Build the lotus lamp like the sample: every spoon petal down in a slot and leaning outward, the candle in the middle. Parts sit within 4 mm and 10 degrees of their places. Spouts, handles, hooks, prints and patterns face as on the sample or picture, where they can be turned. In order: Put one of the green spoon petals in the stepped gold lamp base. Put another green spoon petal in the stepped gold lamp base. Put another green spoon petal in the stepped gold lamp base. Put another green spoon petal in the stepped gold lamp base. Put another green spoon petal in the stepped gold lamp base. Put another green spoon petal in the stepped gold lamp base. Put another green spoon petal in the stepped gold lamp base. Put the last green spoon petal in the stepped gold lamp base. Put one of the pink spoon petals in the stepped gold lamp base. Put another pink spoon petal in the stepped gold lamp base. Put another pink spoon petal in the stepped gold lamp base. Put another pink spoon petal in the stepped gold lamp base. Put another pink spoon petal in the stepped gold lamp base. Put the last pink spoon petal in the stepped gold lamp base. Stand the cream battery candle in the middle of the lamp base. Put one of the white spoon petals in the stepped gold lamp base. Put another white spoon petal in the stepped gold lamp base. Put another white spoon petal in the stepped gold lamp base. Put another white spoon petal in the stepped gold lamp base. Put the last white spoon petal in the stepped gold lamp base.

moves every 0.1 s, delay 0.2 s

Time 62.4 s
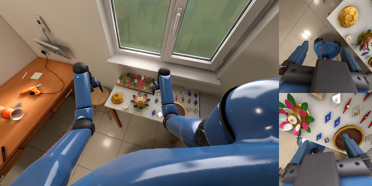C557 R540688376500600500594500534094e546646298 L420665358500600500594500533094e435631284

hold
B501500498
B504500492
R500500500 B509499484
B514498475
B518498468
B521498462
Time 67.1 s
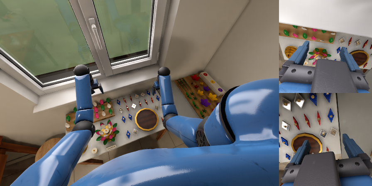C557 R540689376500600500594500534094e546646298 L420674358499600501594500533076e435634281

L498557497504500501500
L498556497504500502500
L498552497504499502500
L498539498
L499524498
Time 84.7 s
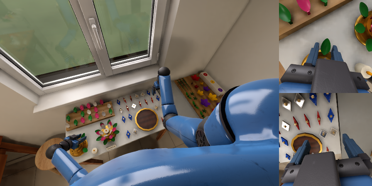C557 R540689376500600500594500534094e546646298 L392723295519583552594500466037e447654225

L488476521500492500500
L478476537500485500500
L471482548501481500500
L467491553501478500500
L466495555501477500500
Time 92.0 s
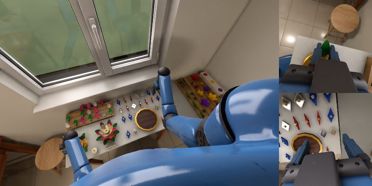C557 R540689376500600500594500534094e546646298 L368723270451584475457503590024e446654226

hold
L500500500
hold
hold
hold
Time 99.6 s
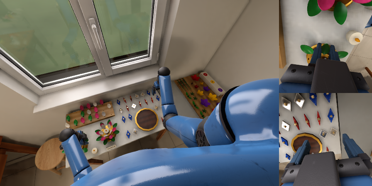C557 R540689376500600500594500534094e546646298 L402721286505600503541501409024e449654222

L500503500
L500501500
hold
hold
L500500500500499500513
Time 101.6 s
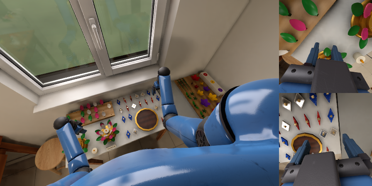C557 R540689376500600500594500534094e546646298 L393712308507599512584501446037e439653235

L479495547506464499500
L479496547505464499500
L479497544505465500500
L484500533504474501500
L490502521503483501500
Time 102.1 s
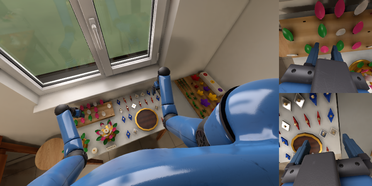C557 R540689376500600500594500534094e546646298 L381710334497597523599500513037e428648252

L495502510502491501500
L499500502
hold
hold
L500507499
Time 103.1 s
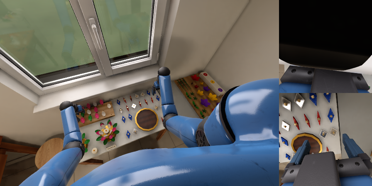C557 R540689376500600500594500534094e546646298 L377719342491597524594501534037e424643262

L500507500
L500501500500500500497
hold
L500499499500500500497
hold
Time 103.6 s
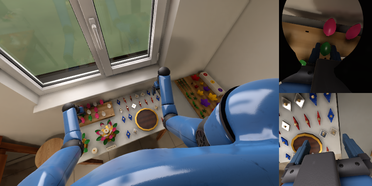C557 R540689376500600500594500534094e546646298 L377723342491597524594501534031e423642263

L500500500500500500497
hold
L501500500500500500497
hold
hold
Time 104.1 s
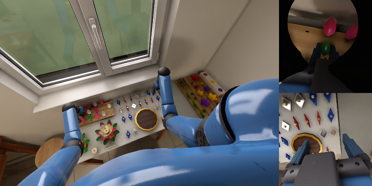C557 R540689376500600500594500534094e546646298 L378723342491597524594501534026e423643263

L500498500500500500497
L500495500
L500490500
L500486500
L500476499
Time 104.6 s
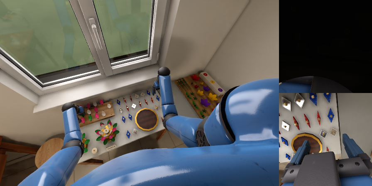C557 R540689376500600500594500534094e546646298 L378721342491597524594501534024e423643262

L500467495
L500466481501499500500
L499470466502498500500
L500482453502497500500
L500493446501497500500
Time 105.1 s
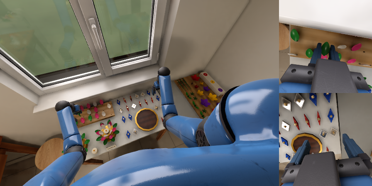C557 R540689376500600500594500534094e546646298 L377704334490596526593500535024e428648252

L500499443501497500500
L499502444502497500500
L499507447502497500500
L500512453501497500500
L500523469
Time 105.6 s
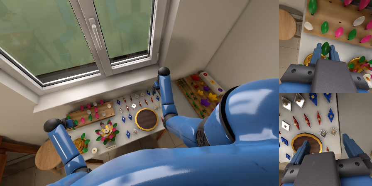C557 R540689376500600500594500534094e546646298 L377704304488595529591499541024e441654231

L500531487
L500526496
L500516499
L500508500
hold
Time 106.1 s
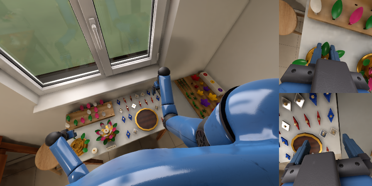C557 R540689376500600500594500534094e546646298 L378715296488595529591499542024e445654227

hold
hold
L500504500500500501500
L499509500500501502500
L500510500499501502500
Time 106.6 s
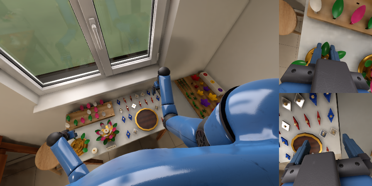C557 R540689376500600500594500534094e545646298 L377717296487595528591499542024e445654227

L500509500
L500508500
L500507500
L500505500
hold
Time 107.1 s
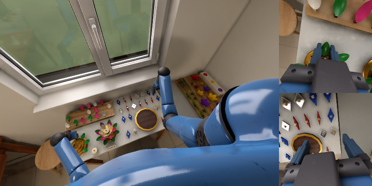C557 R540689376500600500594500534094e546646298 L377722296486595528591502541024e445654227

hold
L500499499500500500513
hold
L500500500
hold
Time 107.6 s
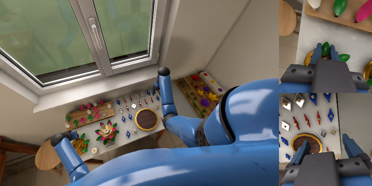C557 R540689376500600500594500534094e546646298 L377723295486595528591502541034e445654227

L500498500
L500491500
L499483502
L494472509
L486466518500501499500
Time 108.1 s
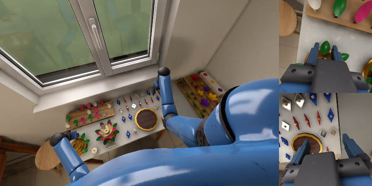C557 R540689376500600500594500534094e546646298 L377719296486595528591502541037e445654227

L477475531499502499500
L470489541499503499500
L466497546498503499500
L466499546498502499500
L468499544499502499500
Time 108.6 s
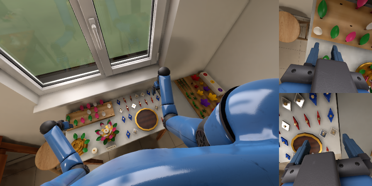C557 R540689376500600500594500534094e546646298 L364709314488596526593501538037e428650243

L472500539499503499500
L480502527
L489505514
L496505505
hold
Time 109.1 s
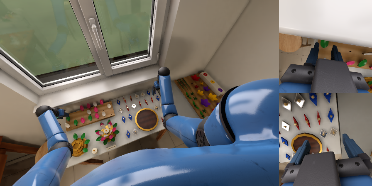C557 R540689376500600500594500534094e546646298 L351710331491596525594500535037e411639261

hold
hold
L500506500
L500514500
L500520500499500500500
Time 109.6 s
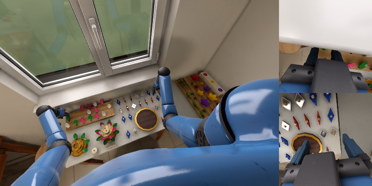C557 R540689376500600500594500534094e545646298 L350712332490596525594500535037e411638261

L500522500499501500497
L500519500
L500514499
L500507499
hold
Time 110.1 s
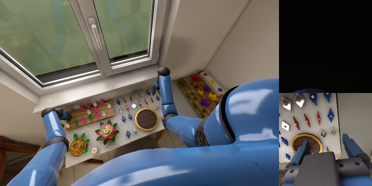C557 R540689376500600500594500534094e546646298 L350721332491597524594500534037e408636264

L500499500500499500497
hold
L500500500500500500497
hold
L500500500500500500497
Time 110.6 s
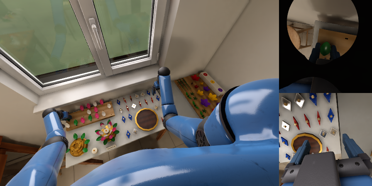C557 R540689376500600500594500534094e546646298 L350723332491597524594500535029e407635265

hold
L500500500500500500497
hold
hold
L500500500500500500497
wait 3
L500497500
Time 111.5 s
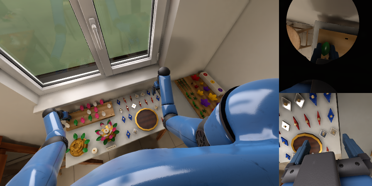C557 R540689376500600500594500534094e546646298 L350723332491597524594500535024e407635265

L500494500
L500491500
L500486500
L501474499
L502464496500498500500
L506461484501491500500
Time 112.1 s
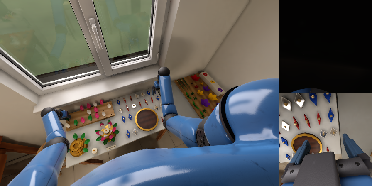C557 R540689376500600500594500534094e546646298 L350717332491597524594500535024e410638262

L511465469501484500500
L516479455502477500500
L519492446502472501500
L521499442502470501500
L521501441502469501500
